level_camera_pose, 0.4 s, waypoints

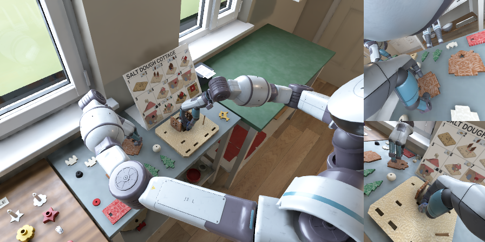R 90 876 743, 0 97 -23, -88 11 46, 0, tips 27 49 153, 29 72 153, 7 66 149. L -191 899 633, 11 99 -2, -97 11 21, 34, tips 23 -20 139, 23 -96 140, 9 -54 93. Base. Camera 926, 5 75 66, 100 -6 0
R522719436500597477412511546000t500500500i500500500m500500500 L452725408511599498403511521034t500500500i500500500m500500500 B500500500

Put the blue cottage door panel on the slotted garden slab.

R522719435500599484411507546000t493530486i500482493m500491495 Li501500500m500499499
